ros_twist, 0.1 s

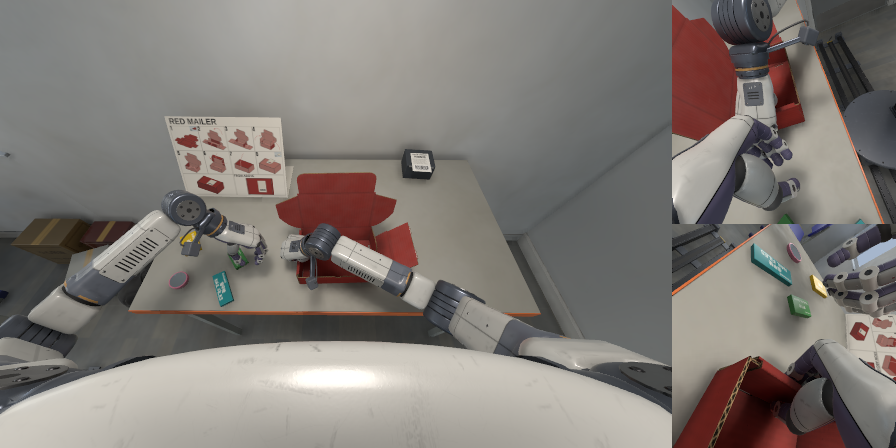R 445 123 813, 25 -6 -97, 12 99 -3, 4, tips 13 31 124, 21 49 125, 4 52 124, -12 56 121, -28 57 109. L 389 243 915, -22 11 -97, -26 95 17, 23, tips 15 -28 125, 21 -66 125, 4 -66 125, -12 -67 121, -28 -69 109. Base. Head 0 56. Camera 121 0 1495, 56 0 -83, 0 -100 0

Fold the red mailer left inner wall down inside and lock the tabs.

right_twist: {linear: {x: 0.098, y: 0.012, z: -0.020}, angular: {x: 0.03, y: 0.02, z: -0.15}}
right_gripper: {position: 0.000}
right_thumb: {thumb_x: 0.000, thumb_y: 0.000, thumb_z: 0.000}
right_index: {index_x: 0.000, index_y: 0.000, index_z: 0.000}
right_middle: {middle_x: 0.000, middle_y: 0.000, middle_z: 0.000}
right_ring: {ring_x: 0.000, ring_y: 0.000, ring_z: 0.000}
right_little: {little_x: 0.000, little_y: 0.000, little_z: 0.000}
left_twist: {linear: {x: 0.135, y: -0.006, z: -0.005}, angular: {x: 0.04, y: -0.03, z: -0.18}}
left_gripper: {position: 0.024}
left_thumb: {thumb_x: 0.000, thumb_y: 0.000, thumb_z: 0.000}
left_index: {index_x: 0.000, index_y: 0.000, index_z: 0.000}
left_middle: {middle_x: 0.000, middle_y: 0.000, middle_z: 0.000}
left_ring: {ring_x: 0.000, ring_y: 0.000, ring_z: 0.000}
left_little: {little_x: 0.000, little_y: 0.000, little_z: 0.000}
cmd_vel: {linear: {x: 0.000, y: 0.000}, angular: {z: 0.00}}
head: {pan: 0.00, tilt: 0.00}
